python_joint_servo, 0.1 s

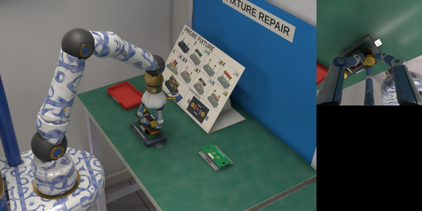R joints -17 19 -1 110 1 52 160, 461 116 93, -1 1 -100, -82 -57 0, 29, tips 0 -22 147, 19 11 147, -20 12 146. Torso joints 499. Base. Camera -8 -1093 1131, 30 75 -60, 93 -37 0
arm.servo_j([-0.297, 0.327, -0.023, 1.912, 0.020, 0.910, 2.793])
arm.gripper.move(0.029)
arm.move_thumb(0.000, -0.022, 0.147)
arm.move_index(0.019, 0.011, 0.147)
arm.move_middle(-0.020, 0.012, 0.146)
torso.move(0.499)
base.move(0.000, 0.000, 0.000)

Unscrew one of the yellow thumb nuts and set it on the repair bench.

arm.servo_j([-0.295, 0.327, -0.022, 1.916, 0.020, 0.906, 2.783])
arm.gripper.move(0.020)
arm.move_thumb(0.000, -0.016, 0.147)
arm.move_index(0.014, 0.008, 0.147)
arm.move_middle(-0.016, 0.009, 0.146)
